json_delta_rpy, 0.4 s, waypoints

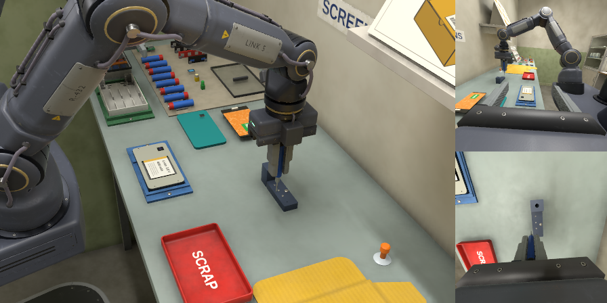R 475 -352 89, 0 0 -100, 98 -21 0, 12. L 371 100 163, -21 -98 0, -98 21 0, 94. Base. Camera -14 -908 640, 46 68 -58, 83 -55 1

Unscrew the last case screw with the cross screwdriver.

{"right": {"position": {"x": -2.0, "y": 3.8, "z": 3.1}, "rotation": {"roll": 0.0, "pitch": 0.0, "yaw": -2.5}, "grip": 0.00}, "left": {"position": {"x": 0.1, "y": 0.6, "z": 0.4}, "rotation": {"roll": 0.0, "pitch": 0.1, "yaw": 0.3}}, "base": {"forward": 0.0, "left": -0.1, "turn_left": 0.0}}
